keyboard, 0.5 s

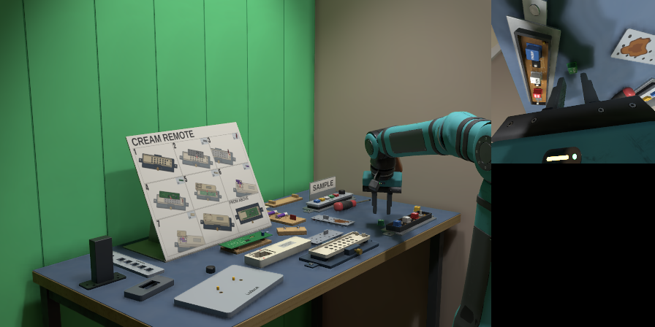R 405 465 1726, 8 95 31, -97 0 25, 29. Camera 514, 0 18 98, 100 1 0

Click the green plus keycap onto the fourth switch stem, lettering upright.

> f1
